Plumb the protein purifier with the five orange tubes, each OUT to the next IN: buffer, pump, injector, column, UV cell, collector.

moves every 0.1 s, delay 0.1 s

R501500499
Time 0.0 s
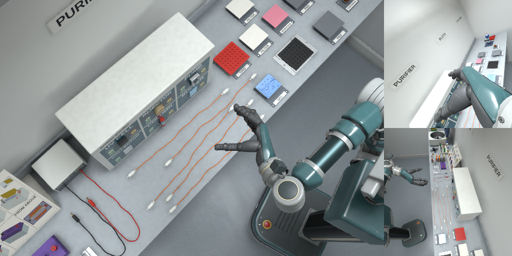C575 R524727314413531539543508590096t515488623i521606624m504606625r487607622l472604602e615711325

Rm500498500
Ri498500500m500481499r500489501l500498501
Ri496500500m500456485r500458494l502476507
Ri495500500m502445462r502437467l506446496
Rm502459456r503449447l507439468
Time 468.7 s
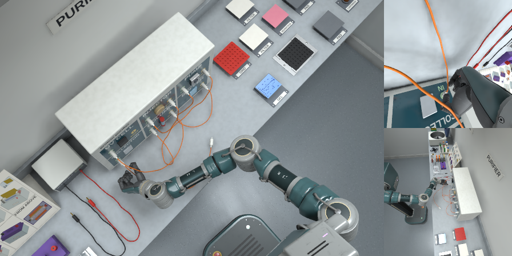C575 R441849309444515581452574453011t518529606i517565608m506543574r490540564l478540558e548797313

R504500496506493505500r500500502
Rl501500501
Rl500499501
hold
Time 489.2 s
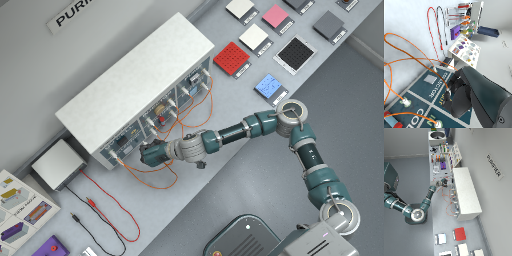C575 R459817326452564560430514430002t517534607i519557609m506544563r490543556l478541551e575780337

R491500509t503524484i505477481m500501499
R498500502t503520488i504480485m500501498r500501498l500501499
Rt502516491i503483488m500501498
Rt502512493i503487491
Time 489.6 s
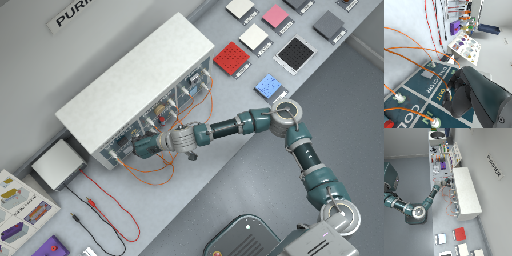C575 R456817330452564560430514430003t518534607i519557609m506545562r490543555l478542550e574779336

hold
Rm500500501
hold
hold
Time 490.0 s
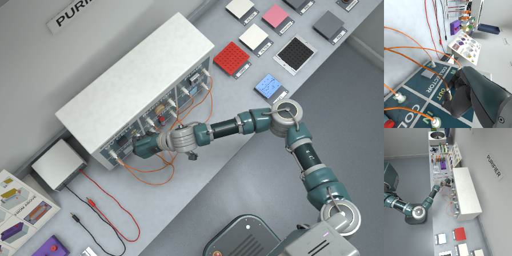C575 R456817330452564560430514430003t518533607i518557609m506546562r490544555l478542550e574779336

Rr500500501l501499501
R500500498
hold
R500500498
R500500498
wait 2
R498500500498499498500
R497499502497498497500
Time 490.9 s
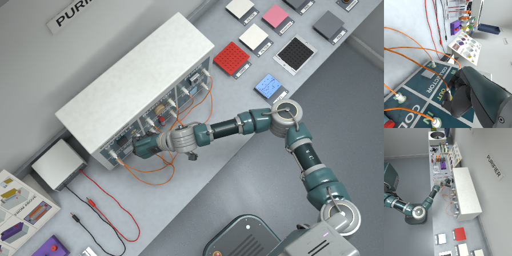C575 R456818330452564560430514430003t518533607i518557609m506546562r490543556l478542551e573778336

R496498502497498497500
R496499502498498498500
R496499501
R497499501
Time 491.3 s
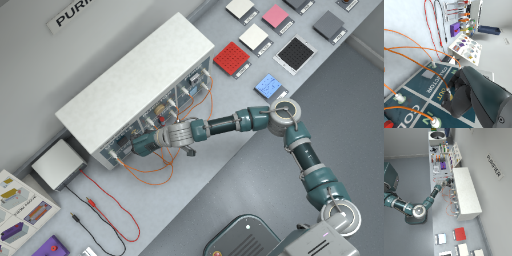C575 R454818331453568556433514427003t518533607i518557609m506546562r490543556l478542551e572776336

R498499501
R498499501t500514492i503486490
Rt500512493i503487491
Rt500515492i504485490
